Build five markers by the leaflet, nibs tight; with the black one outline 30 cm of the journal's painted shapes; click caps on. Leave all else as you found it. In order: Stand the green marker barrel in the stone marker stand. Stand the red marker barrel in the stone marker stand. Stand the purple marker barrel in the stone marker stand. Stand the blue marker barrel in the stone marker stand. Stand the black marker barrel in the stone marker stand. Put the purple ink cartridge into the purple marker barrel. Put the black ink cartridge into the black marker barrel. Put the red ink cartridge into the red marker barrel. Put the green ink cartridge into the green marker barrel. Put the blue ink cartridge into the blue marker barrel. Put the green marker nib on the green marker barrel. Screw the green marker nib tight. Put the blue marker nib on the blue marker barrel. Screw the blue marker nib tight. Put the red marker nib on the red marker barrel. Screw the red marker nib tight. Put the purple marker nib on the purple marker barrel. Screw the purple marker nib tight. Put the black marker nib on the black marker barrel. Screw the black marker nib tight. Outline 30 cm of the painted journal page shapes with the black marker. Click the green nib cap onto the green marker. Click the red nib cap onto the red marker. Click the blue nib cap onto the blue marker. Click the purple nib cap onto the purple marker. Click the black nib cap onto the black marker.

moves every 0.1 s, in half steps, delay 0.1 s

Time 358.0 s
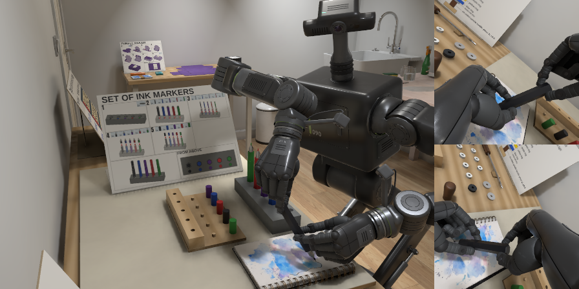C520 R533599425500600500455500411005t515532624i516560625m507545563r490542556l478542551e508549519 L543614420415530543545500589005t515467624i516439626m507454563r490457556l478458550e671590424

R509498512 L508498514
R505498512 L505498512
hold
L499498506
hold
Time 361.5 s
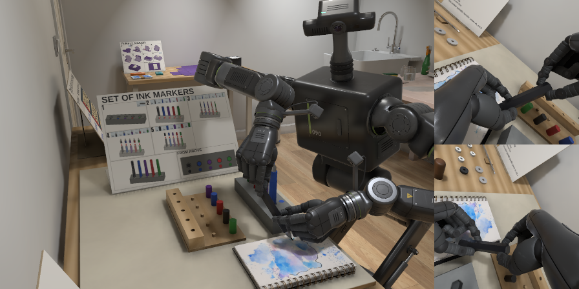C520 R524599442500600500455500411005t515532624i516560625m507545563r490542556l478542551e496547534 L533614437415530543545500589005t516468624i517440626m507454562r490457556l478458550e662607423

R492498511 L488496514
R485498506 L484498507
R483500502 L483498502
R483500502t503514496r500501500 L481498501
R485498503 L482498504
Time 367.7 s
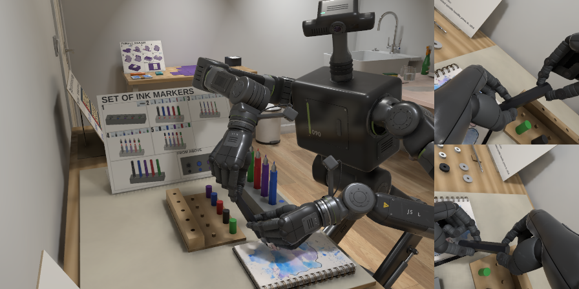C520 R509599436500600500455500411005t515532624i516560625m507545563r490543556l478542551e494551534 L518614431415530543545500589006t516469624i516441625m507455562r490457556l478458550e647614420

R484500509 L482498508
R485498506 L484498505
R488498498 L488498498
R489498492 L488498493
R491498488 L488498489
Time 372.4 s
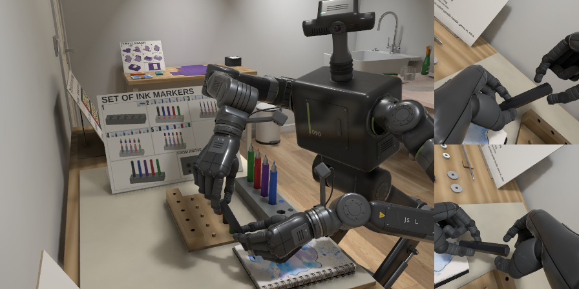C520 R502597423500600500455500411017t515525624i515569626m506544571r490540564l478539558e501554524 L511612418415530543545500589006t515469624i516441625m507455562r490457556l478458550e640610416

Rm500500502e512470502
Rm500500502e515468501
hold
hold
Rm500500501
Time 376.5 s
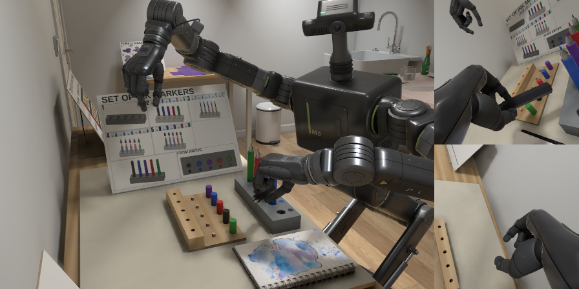C520 R459556469500600500454500411017t515525624i515569626m506544574r490540566l479539560e487539560 L524598436461588527573547451006t515468624i516441625m507455562r490457556l478458550e634585408

L513494518486534513500
L513494518488534514500
L513494518489534517500
L513496518490534518500
L513494518489534519500e482508499
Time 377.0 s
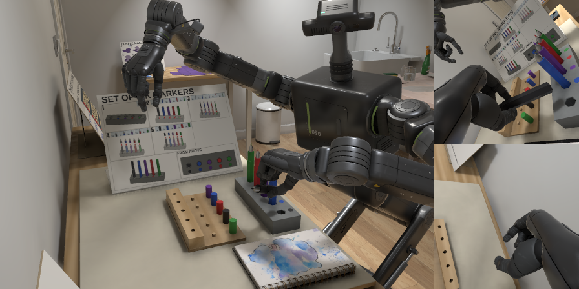C520 R459556469500600500454500411017t515525624i515569626m506544574r490540566l479539560e487539560 L527597440458586529547548426006t515468624i516441625m507455562r490457556l478458550e630589408

L513496518491534520500
L514494517491532520500
L514496517492530523500
L512496516491530525500
L512498516493530526500
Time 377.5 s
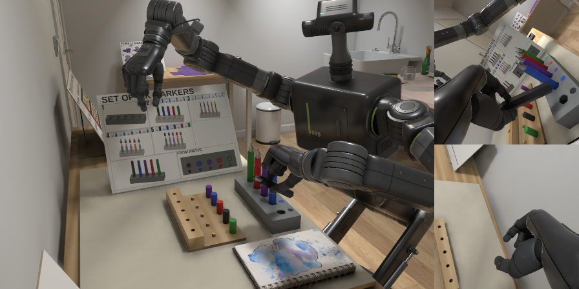C520 R459556469500600500454500411017t515525624i515569626m506544574r490540566l479539560e487539560 L530596444451580535515548413006t516468624i516441625m507455562r490457556l478458550e627592408

L512498516494528527500
L514498517494528527500
L514498517494526528500
L512498516493526530500e494512503
L512500516494524531500e495512504
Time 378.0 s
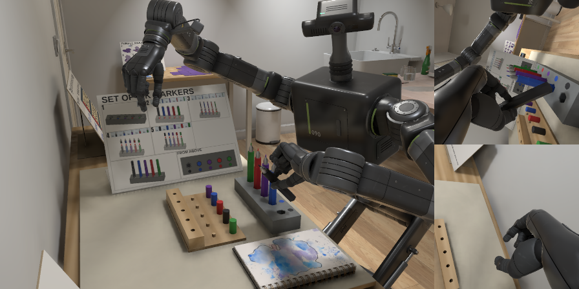C520 R459556469500600500454500411017t515525624i515569626m506544574r490540566l479539560e487539560 L532595448442569544483542411006t516468624i516441625m507455562r490457556l478458550e624596409

L512500516494524531500
L512502516494522531500
L512502516493522533500
L512502516493520533500
L513504514495520534500
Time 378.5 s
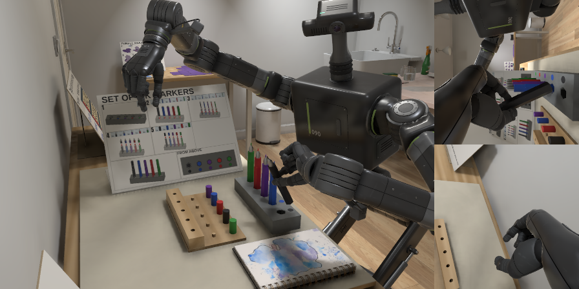C520 R459556469500600500454500411017t515525624i515569626m506544574r490540566l479539560e487539560 L535596452434554553455528415006t516468624i516441625m507455562r490457556l478458550e624600410

L513506514495518534500
L511506513494516536500e504514505
L508508511493514533500
L506510510495512529500
L504510509495510525500
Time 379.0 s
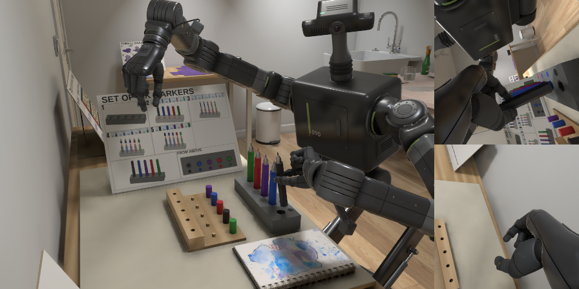C520 R459556469500600500454500411017t515525624i515569626m506544574r490540566l479539560e487539560 L537597455429536560438508422006t516468624i516441625m507455562r490457556l478458550e625604412

L503514506498506517500
L503514504497504510500
L503510504
hold
hold
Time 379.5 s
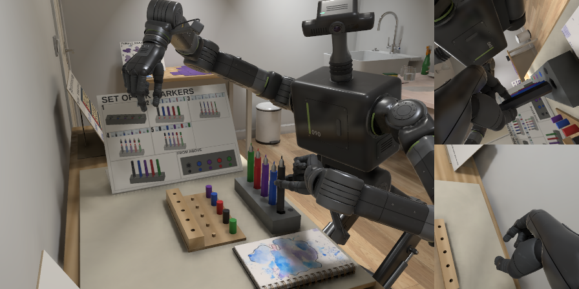C520 R459556469500600500454500411017t515525624i515569626m506544574r490540566l479539560e487539560 L538600456428529563434500425006t516468624i516441625m507455562r490457556l478458550e626608413

hold
L502498501502500501500
L504502500504500505500
L505504498504502505500e500518509
L504504500e494520511
L501504503e493516508
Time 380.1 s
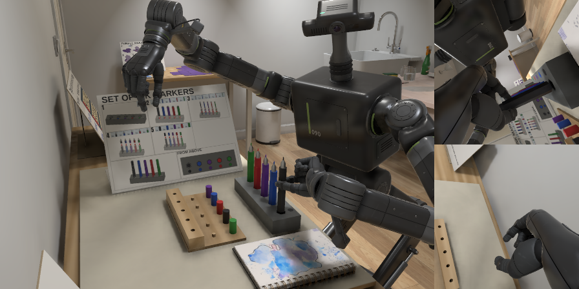C520 R460556469500600500454500411017t515525624i515569626m506544574r490540566l479539560e487539560 L538601455428526564434500425006t516468624i516441625m507455562r490457556l478458550e627609414

L500506504
L501506503
L501504503
L501506503
L501508503
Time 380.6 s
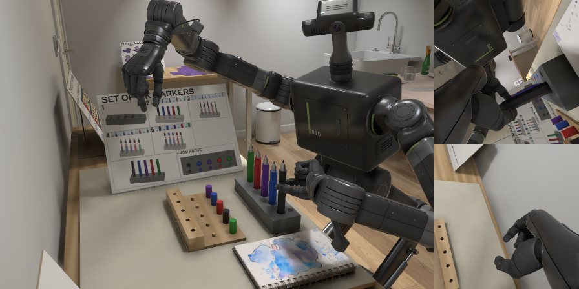C520 R459556469500600500454500411017t515525624i515569626m506544574r490540566l479539560e487539560 L538603455428526564433500425006t516468624i516441625m507455562r490457556l478458550e626612415

L501508503
L501506503
L501506503
L501508503
L501508503
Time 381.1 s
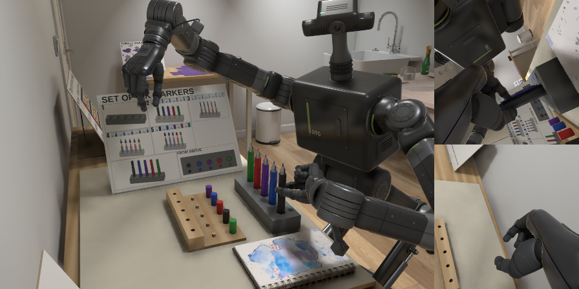C520 R459556469500600500454500411017t515525624i515569626m506544574r490540566l479539560e487539560 L538605455428526564433500425006t516468624i516441625m507455562r490457556l478458550e627612416

L501508503
L501508503
L501508503
L499506502
hold
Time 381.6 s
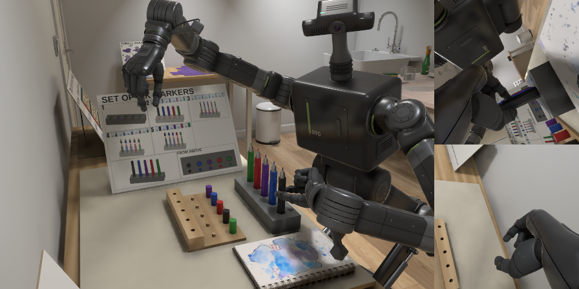C520 R459556469500600500454500411017t515525624i515569626m506544574r490540566l479539560e487539560 L538608455428526564433500425006t516468624i516441625m507455562r490457556l478458550e627614416

L502498501
hold
hold
Lt501489497i502509497
Lt500496499i500503499
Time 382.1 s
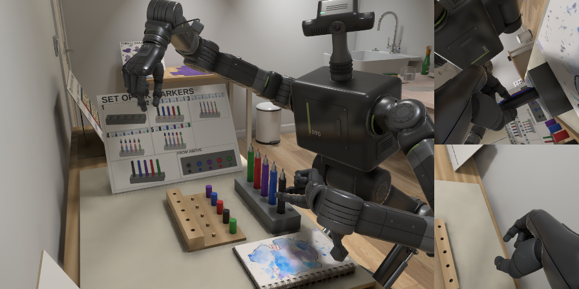C520 R459556469500600500454500411017t515525624i515569626m506544574r490540566l479539560e487539560 L538608455428526564433500425006t516468624i516441625m507455562r490457556l478458550e627614416

Lt500501500i500499500
Lt500502500
Lt500502500i500499500
Lt500502500i500498500
Lt500505500i499493500m500500502r500501501l500501501
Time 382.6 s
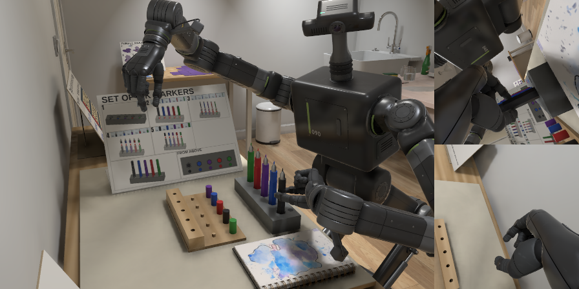C520 R459556469500600500454500411017t515525624i515569626m506544574r490540566l479539560e487539560 L538608455428526564433500425009t516471624i516439625m507455562r490457556l478458550e627614416

Lt500504500m500503504r500501502l501503503
Lt500502500m500501504r500502506l500502504
Li500499500m500501507r500501504l501502506
L506494497t500501500i500498500m500500505r500502506
L518490487i500499500m500500503r500501505l501500504
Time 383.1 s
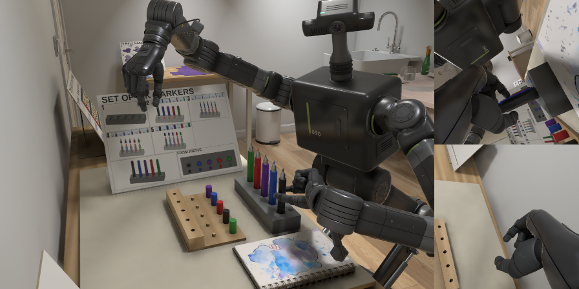C520 R459556469500600500454500411017t515525624i515569626m506544574r490540566l479539560e487539560 L539608455428526564433500425015t515474624i515432626m507456569r490459561l478461556e627614416

L527484480497494496500m499500502l500500502
L530476478495488493500m499500502l500500502
L530470478491480488500r500500501
L529468477486474483500m500500502e553448486
L523464479486470479500m500500502
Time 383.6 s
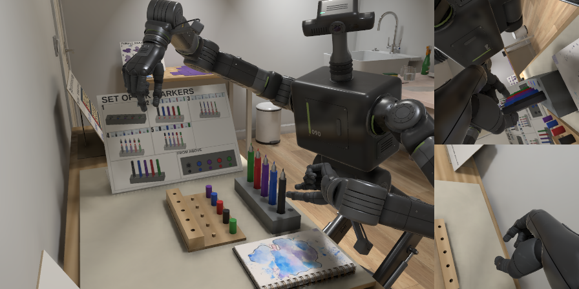C520 R460556469500600500454500411017t515525624i515569626m506544574r490540566l479539560e487539560 L545603449424534555441500419017t515475624i515431626m506457572r490460566l478461559e635609415

L516464479487468477500
L506464481487468477500
L496464482489468478500
L483466486490468476500
L469472490493468476500
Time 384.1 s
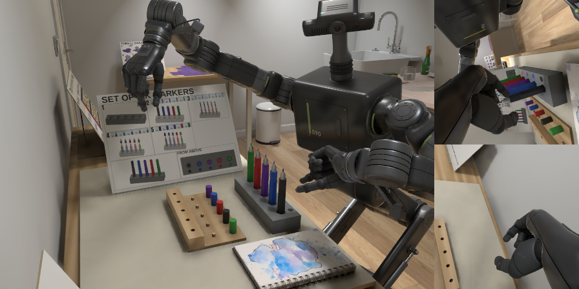C520 R460556469500600500454500411017t515525624i515569626m506544574r490540566l479539560e487539560 L547596442421554528466500406017t515475624i515430626m506457574r490460566l478461559e644596412

L461480497493470476500
L455488503495468477500
L453492506496468475500
L454496509498468474500
L454500509500468475500
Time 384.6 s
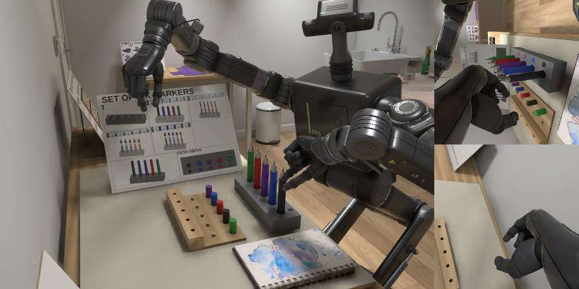C520 R459556469500600500454500411017t515525624i515569626m506544574r490540566l479539560e487539560 L536593441431572505493500400017t515475624i515430626m506457574r490460566l478461559e633593409

L453504511500468475500
L453506511502468476500
L453508511503468474500e444480499
L455512512505468475500
L456512510506468476500
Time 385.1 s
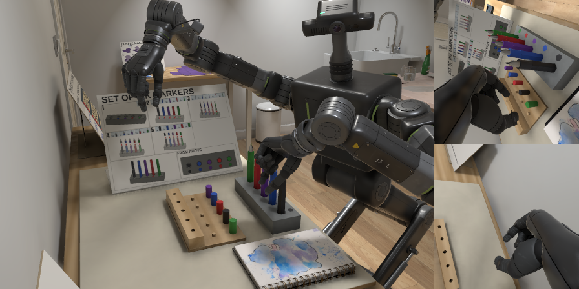C520 R459556469500600500454500411017t515525624i515569626m506544574r490540566l479539560e487539560 L525596442450586490521500402017t515475624i515430626m506457574r490460566l478461559e619589408

L458516511508468477500
L458518509508468477500
L460522510508468477500
L461524508510468478500
L464528508513468480500
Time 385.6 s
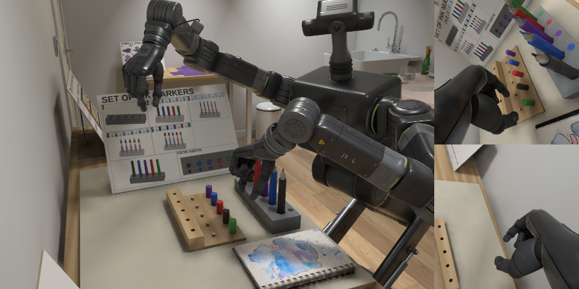C520 R459556469500600500454500411017t515525624i515569626m506544574r490540566l479539560e487539560 L515601444473595485547500412017t515475624i515430626m506457574r490460566l478461559e605586409

L468532508513468480500
L474534506515468481500
L479534505515470481500
L486534501516472484500
L490530501514476487500
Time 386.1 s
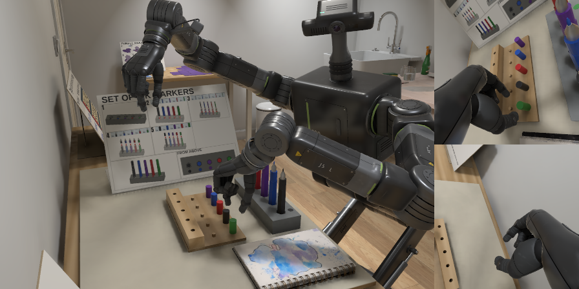C520 R459556469500600500454500411017t515525624i515569626m506544574r490540566l479539560e487539561 L508610445493600494569500428017t515475624i515430626m506457574r490460566l478461559e597588412

L495524502509482491500
L496520503505490496500
L499514502502494496500
L500506500501498498500
hold
